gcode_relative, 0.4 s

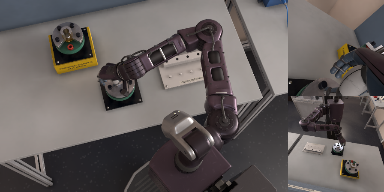R 465 -23 983, 2 1 -100, 84 54 2, 25, tips 13 20 104, 20 58 105, 5 58 105, -9 34 55, -18 33 50. Base. Camera -19 200 2195, 28 -23 -93, -62 -78 0

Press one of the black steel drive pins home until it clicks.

G91 G1 X0.0 Y-0.4 Z-0.4 A0.0 B0.0 C0.0 S30.4
M100 (thumb) 33.2 57.5 -37.2
M100 (index) 2.0 54.7 -21.3
M100 (middle) -1.4 64.2 -15.9
M100 (ring) -6.0 74.3 36.4
M100 (little) -13.8 49.4 33.3
